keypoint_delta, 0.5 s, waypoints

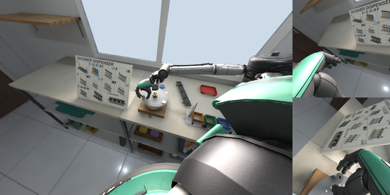R -10 445 432, 0 100 0, -95 0 33, 33, tips 15 23 125, 24 70 126, 6 70 125, -10 40 64, -22 40 58. L -361 165 127, 0 100 0, 53 0 -85, 96, tips 15 12 123, 21 -106 124, 4 -106 125, -13 -107 122, -28 -104 102. Base. Head -32 45. Camera 556, 1 72 69, 100 -2 0

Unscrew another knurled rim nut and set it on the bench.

R498500499470500464528499536t500500500i500500500m500500500r500500502l501499501 L500500500 B500500500
